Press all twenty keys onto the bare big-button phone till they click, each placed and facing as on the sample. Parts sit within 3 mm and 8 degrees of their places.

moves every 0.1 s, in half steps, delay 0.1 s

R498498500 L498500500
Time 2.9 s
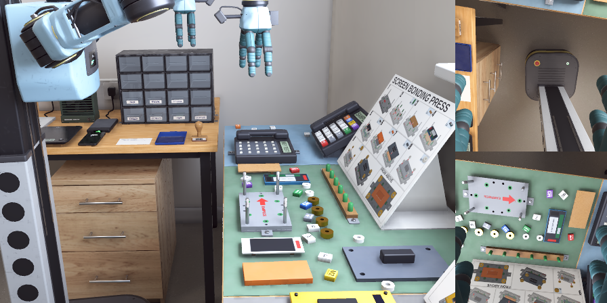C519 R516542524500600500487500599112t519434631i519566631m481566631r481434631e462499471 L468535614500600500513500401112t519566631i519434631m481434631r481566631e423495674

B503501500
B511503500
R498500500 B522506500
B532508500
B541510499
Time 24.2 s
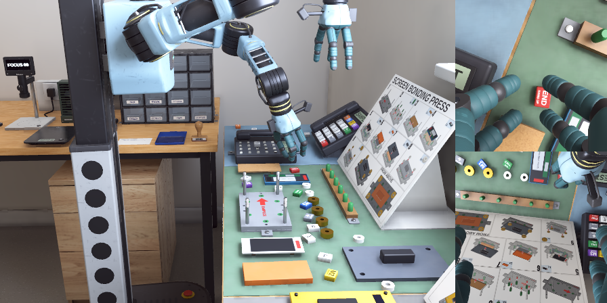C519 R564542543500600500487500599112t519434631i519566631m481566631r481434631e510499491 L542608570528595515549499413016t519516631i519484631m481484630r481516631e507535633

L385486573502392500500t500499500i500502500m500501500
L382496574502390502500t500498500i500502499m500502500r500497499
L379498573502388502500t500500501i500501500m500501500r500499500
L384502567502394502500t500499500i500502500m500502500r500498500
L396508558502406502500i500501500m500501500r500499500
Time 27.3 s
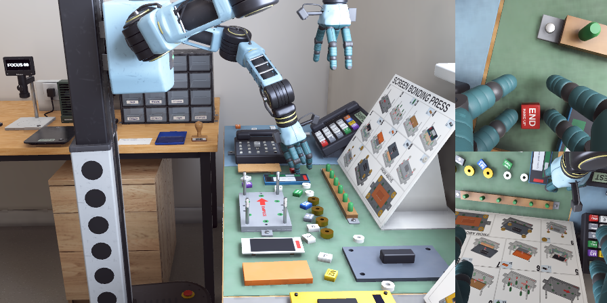C519 R564542543500600500487500599112t519434631i519566631m481566631r481434631e510499490 L550619565530595507524500403025t519521631i519480631m481479631r481520631e505540627

L498500502500498500500
Lt500496500
Lt500499500i500502499m500502499r500498499
Lt500499500i500504499m500503499r500497499
Lt500499500m500504499r500496499
L497500503
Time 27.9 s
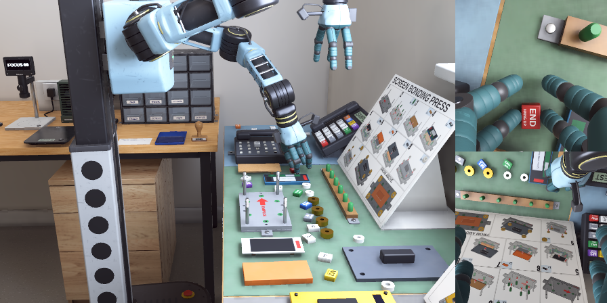C519 R564542543500600500487500599112t519434631i519566631m481566631r481434631e510499490 L550619565530595508525500403014t519517631i519486630m481483631r481516631e505540627

hold
L497494503
L497482503
L486460509500488500500
L465434524500466500500
L436430543500440500500
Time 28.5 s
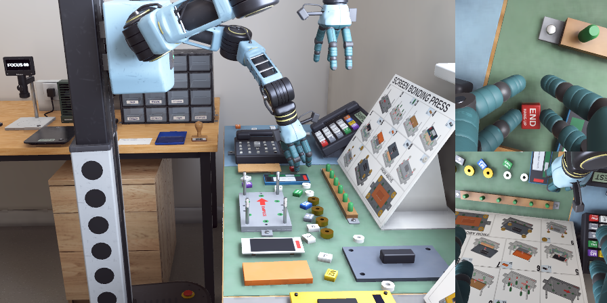C519 R564542543500600500487500599112t519434631i519566631m481566631r481434631e510499490 L549615565530595508528500404012t519516631i519487630m481484631r481516631e506537629

L409444560500416500500
L393468570502400500500
L385484573502392502500
L382494574502390502500
L380498575502390502500
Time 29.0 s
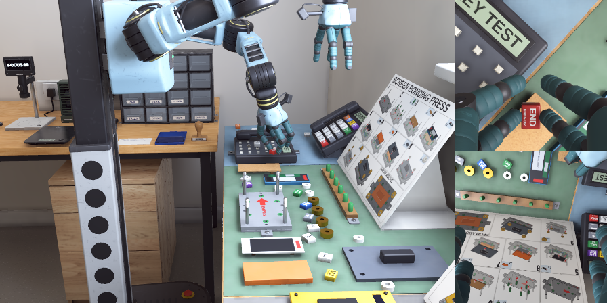C519 R564542543500600500487500599112t519434631i519566631m481566631r481434631e510499490 L533607576522595522572499431012t519516631i519488630m481484631r481516631e508535637

L386504569502396502500
L399508560503408503500
L422512544503430503500
L452508525503458503500
L478504511500480502500
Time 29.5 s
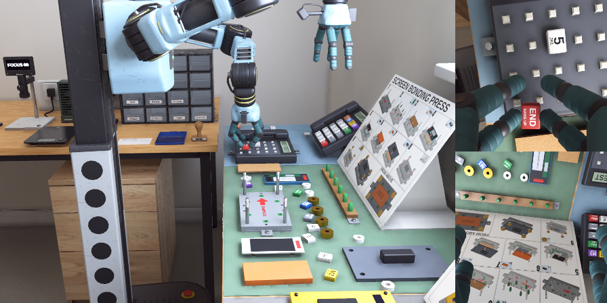C519 R564542543500600500487500599112t519434631i519566631m481566631r481434631e510499490 L511608590502595531600500495012t519516631i519488630m481484631r481516631e506541648

hold
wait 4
L497500503
hold
hold
L498500502
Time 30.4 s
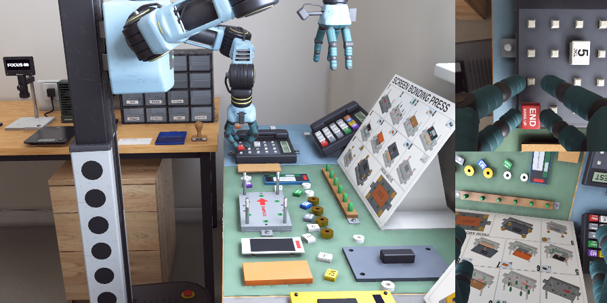C519 R564542543500600500487500599112t519434631i519566631m481566631r481434631e510499490 L509608591499595531600501500012t519516631i519488630m481484631r481516631e506541648

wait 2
L498508500
L498514500502500498500
L498518500
L498514500
hold
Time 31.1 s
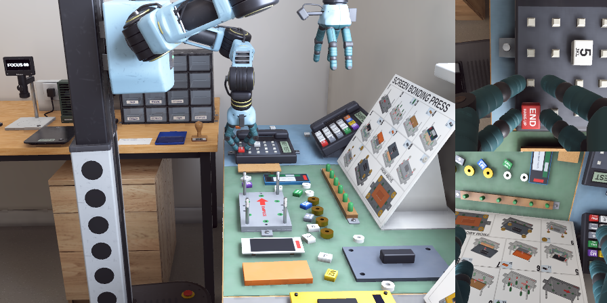C519 R564542543500600500487500599112t519434631i519566631m481566631r481434631e510499490 L509611590500595532600500500012t519516631i519488630m481484631r481516631e505542648

L498504502
hold
hold
hold
Lm500503499r500497499
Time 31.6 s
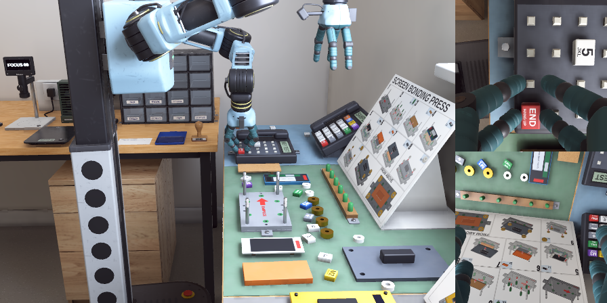C519 R564542543500600500487500599112t519434631i519566631m481566631r481434631e510499490 L509611591500595532600500500012t519516631i519488630m481484631r481516631e505543648

L498500500t500501500i500498500m500501499r500499499
Lt500503500i500495501m500498500r500502500
Lt500504500i500492501m500496500r500504500
Lt500504500r500504500
L498496502r500504500
L498486502
